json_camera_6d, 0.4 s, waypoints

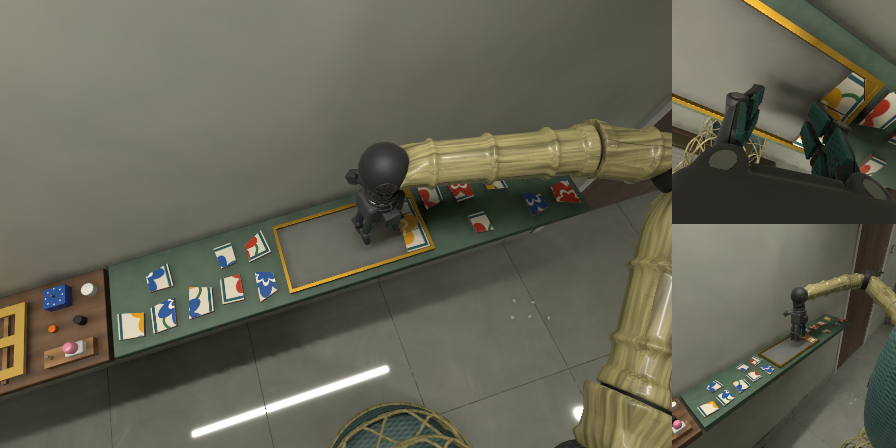R 91 3 869, 5 41 91, 88 -44 16, 59. Base. Camera 856, -4 -41 -91
{"arm": {"position": [0.091, 0.003, 0.869], "rotation": [-0.469, -0.795, 0.385, 0.882, -0.444, 0.156], "gripper": 0.059}, "base": [0.000, 0.000, 0.000]}

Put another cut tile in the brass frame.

{"arm": {"position": [-0.063, 0.058, 0.848], "rotation": [-0.417, -0.818, 0.395, 0.908, -0.397, 0.136], "gripper": 0.059}, "base": [0.000, 0.000, 0.000]}
